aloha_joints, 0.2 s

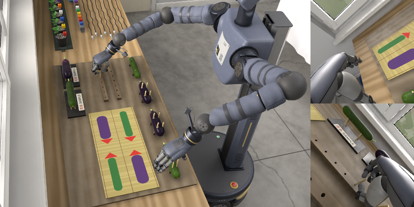R joints 64 40 -79 68 69 -33 4, 699 -236 815, 14 2 -99, 89 44 13, 6, tips 17 32 107, 18 62 108, 7 44 74, -10 40 66, -22 39 60. L joints 7 121 -35 116 78 -22 47, 430 510 973, 0 0 -100, -97 -22 0, 96, tips 15 12 123, 21 -106 124, 4 -106 125, -13 -107 122, -28 -104 102. Torso joints 680. Base. Camera 653 1295 2042, -13 -71 -69, -99 12 6
[0.114, 2.119, -0.618, 2.017, 1.370, -0.388, 0.815, 1.00, 0.015, 0.012, 0.123, 0.021, -0.106, 0.124, 0.004, -0.106, 0.125, -0.013, -0.107, 0.122, -0.028, -0.104, 0.102, 1.121, 0.700, -1.377, 1.185, 1.201, -0.572, 0.064, 0.06, 0.017, 0.032, 0.107, 0.018, 0.062, 0.108, 0.007, 0.044, 0.074, -0.010, 0.040, 0.066, -0.022, 0.039, 0.060, 0.680, 0.000, 0.000, 0.000]

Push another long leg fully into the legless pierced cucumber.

[0.114, 2.119, -0.619, 2.017, 1.369, -0.387, 0.815, 1.00, 0.015, 0.012, 0.123, 0.021, -0.106, 0.124, 0.004, -0.106, 0.125, -0.013, -0.107, 0.122, -0.028, -0.104, 0.102, 1.121, 0.701, -1.377, 1.185, 1.200, -0.572, 0.064, 0.00, 0.017, 0.037, 0.107, 0.019, 0.057, 0.108, 0.006, 0.043, 0.073, -0.010, 0.040, 0.065, -0.021, 0.039, 0.059, 0.680, 0.000, 0.000, 0.000]
